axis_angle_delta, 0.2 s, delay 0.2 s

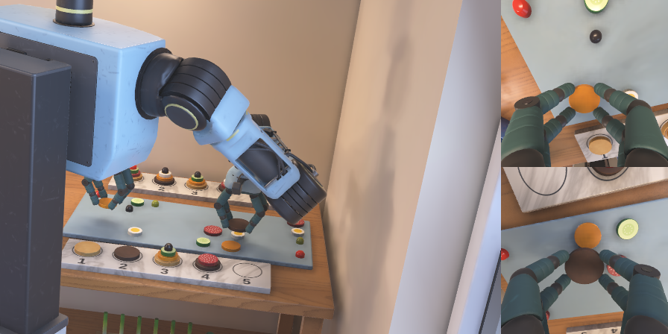R 461 -165 65, 1 0 -100, -25 97 0, 37, tips 19 -27 131, 19 27 131, -19 27 131, -19 -27 131. L 352 117 68, 1 0 -100, 14 -99 0, 23, tips 19 19 131, 19 -20 130, -19 -20 130, -19 20 131. Base. Camera -997 -836 804, 85 39 -35, 45 -88 13

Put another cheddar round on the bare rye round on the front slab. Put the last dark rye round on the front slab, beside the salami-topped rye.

right position: -7.8 -6.1 -1.3; rotation: -0.21 0.97 0.08 0.7; gripper: 2.3; thumb: 0.0 0.1 -0.1; index: 0.0 -0.3 0.0; middle: 0.0 -0.3 -0.1; ring: 0.0 0.2 0.0
left position: -6.3 -7.8 0.1; rotation: -0.14 0.09 0.99 2.7; gripper: 1.9; thumb: 0.0 -0.1 -0.1; index: 0.0 0.2 -0.1; middle: 0.0 0.2 0.0; ring: 0.0 -0.2 -0.1
base: 0.0 0.0 0.0
